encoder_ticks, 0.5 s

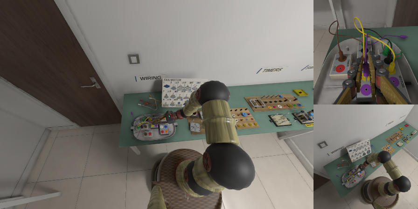R joints 7 8 67 90 73 66 15, 419 199 103, -6 88 -47, 100 7 0, 11. Torso joints 274. Base. Camera 49 189 933, 55 -2 -83, -3 -100 0
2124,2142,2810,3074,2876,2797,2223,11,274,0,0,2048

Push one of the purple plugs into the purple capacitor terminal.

2123,2146,2812,3072,2876,2791,2219,9,274,0,0,2048
